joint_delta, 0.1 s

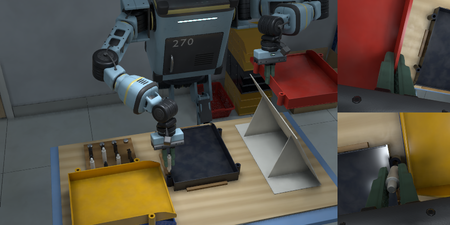R joints 99 34 -96 74 -102 68 -140, 624 -240 123, 24 1 -97, 5 -100 0, 15. L joints 127 40 -97 106 94 -86 66, 498 178 336, 26 0 -97, 0 -100 0, 3. Torso joints 481. Base. Camera 1759 -515 1240, -77 19 -60, 23 97 0

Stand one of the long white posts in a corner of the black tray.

R488493499485492482494485 L502497499499499495501498 B500500500
